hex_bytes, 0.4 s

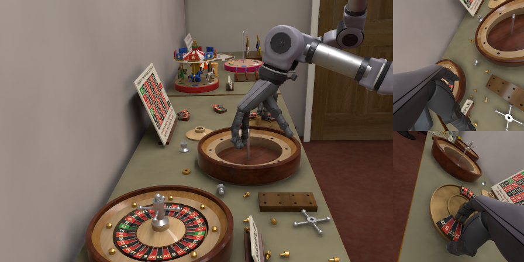R 285 563 1536, 3 100 5, -65 6 -76, 54, tips 15 12 124, 24 81 125, 5 81 125, -11 40 66, -27 38 59. L 144 361 825, 23 93 -30, 87 -33 -36, 96, tips 15 12 123, 26 -105 124, 5 -106 125, -16 -106 122, -40 -102 103. Base. Camera 592, -2 38 93, 100 5 0

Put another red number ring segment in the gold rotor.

7AB73F6B67C87F79286D580D7F9800800800800800800800800800800800800800800800800800800800000800800800800800800800800800800800800800800800800800800
